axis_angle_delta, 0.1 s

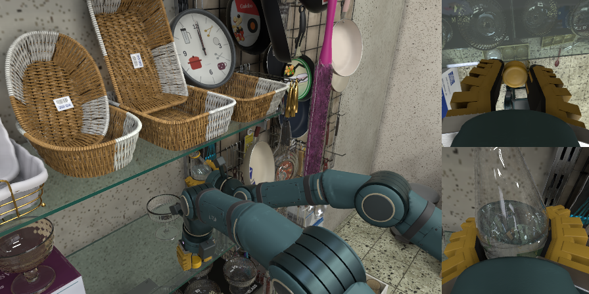R 905 -84 141, 100 1 0, 1 -95 32, 54. L 718 102 53, 20 -5 -98, -23 -97 0, 27. Camera 217 520 661, 63 -65 -43, -72 -70 -1

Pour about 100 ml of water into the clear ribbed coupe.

right position: -0.7 0.3 0.0; rotation: -0.73 0.03 -0.68 10.3; gripper: 4.1
left position: -2.0 2.0 2.0; rotation: 0.02 0.02 1.00 8.7; gripper: 2.1
